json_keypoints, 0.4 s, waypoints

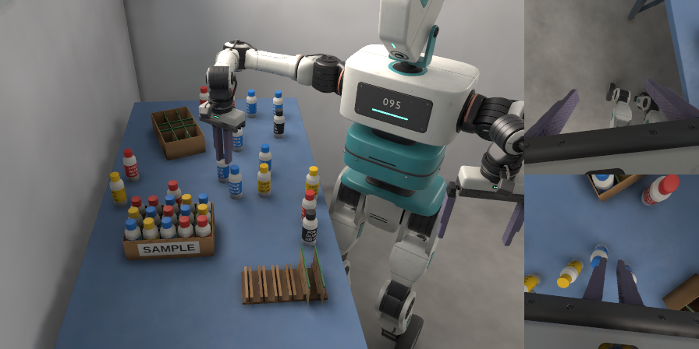R 362 -404 145, 0 -1 -100, 4 -100 1, 20. L 360 300 213, 0 0 -100, 42 -91 0, 128. Base. Camera 1226 332 919, -66 -46 -60, -57 82 0
{"right": {"points": [362.7, -403.3, 265.0, 361.5, -384.1, 144.9, 363.0, -424.0, 145.1]}, "left": {"points": [360.2, 300.2, 333.3, 391.6, 232.9, 213.4, 328.9, 367.0, 213.2]}, "base": [0.0, 0.0, 0.000]}

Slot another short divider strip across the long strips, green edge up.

{"right": {"points": [422.7, -266.5, 263.9, 418.1, -247.4, 143.8, 428.5, -285.9, 143.9]}, "left": {"points": [360.1, 300.2, 333.6, 391.5, 232.9, 213.8, 328.8, 366.9, 213.4]}}
